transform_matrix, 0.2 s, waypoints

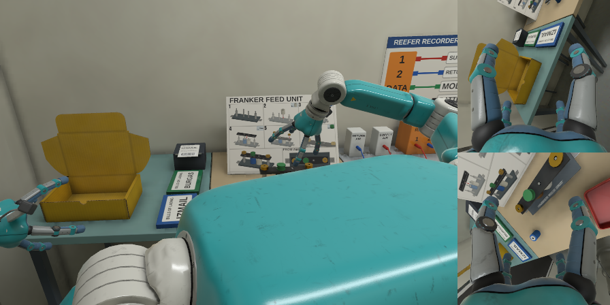R 516 -202 183, 44 20 -88, -86 36 -35, 126, tips 0 -73 123, 72 0 123, 0 72 123, -72 0 123. L 373 426 183, 69 -62 -37, -71 -68 -19, 126, tips 0 73 123, 73 0 123, 0 -73 123, -73 0 123. Base. Camera -232 238 532, 88 -27 -40, -31 -95 -3
right matrix: -0.251 -0.864 0.437 0.516 -0.910 0.365 0.198 -0.202 -0.330 -0.348 -0.877 0.183; gripper: 0.126; thumb: 0.000 -0.073 0.123; index: 0.072 0.000 0.123; middle: 0.000 0.072 0.123; ring: -0.072 0.000 0.123
left matrix: 0.135 -0.710 0.691 0.373 -0.394 -0.678 -0.620 0.426 0.909 -0.188 -0.372 0.183; gripper: 0.126; thumb: 0.000 0.073 0.123; index: 0.073 0.000 0.123; middle: 0.000 -0.073 0.123; ring: -0.073 0.000 0.123
base: 0.000 0.000 0.000

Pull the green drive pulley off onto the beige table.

right matrix: -0.281 -0.821 0.497 0.526 -0.917 0.383 0.114 -0.217 -0.284 -0.424 -0.860 0.188
left matrix: 0.135 -0.710 0.691 0.373 -0.394 -0.678 -0.620 0.426 0.909 -0.188 -0.372 0.182
base: 0.000 0.000 0.001
